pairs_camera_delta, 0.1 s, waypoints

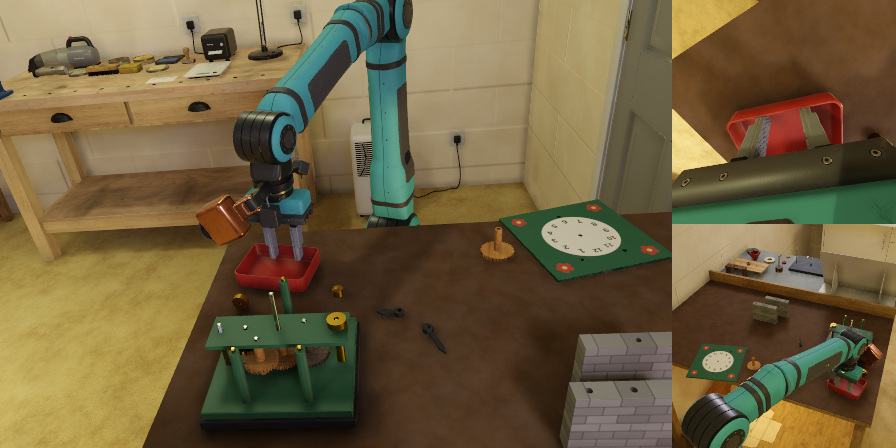R -92 50 971, 10 85 51, 96 6 -29, 37. Base. Camera 1453, -10 -85 -51

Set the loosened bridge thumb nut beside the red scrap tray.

position x=+0 y=-2 z=-4 | base forward=+0 left=+0 turn_left=+0.0
